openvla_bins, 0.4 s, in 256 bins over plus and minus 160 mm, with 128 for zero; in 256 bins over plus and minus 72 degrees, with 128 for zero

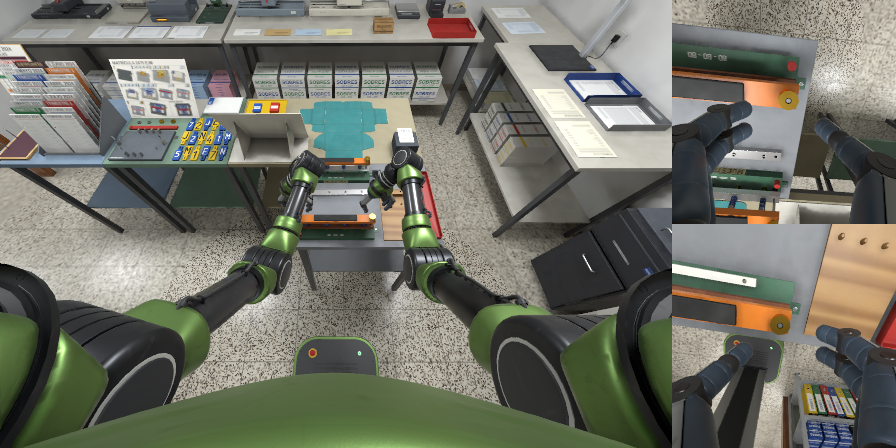R 155 -64 935, 1 50 87, 97 -22 12, 60, tips 0 -39 145, 12 38 146, -12 38 146. L -149 -66 938, 1 50 86, -100 1 0, 59, tips 0 39 145, 12 -38 146, -12 -38 146. Base. Camera 961, 0 -50 -87

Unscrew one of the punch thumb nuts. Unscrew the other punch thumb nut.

126 128 127 128 128 128 122 128 128 128 128 128 128 128 128 128 126 128 128 128 128 128 121 128 128 128 128 128 128 128 128 128 128 126 129
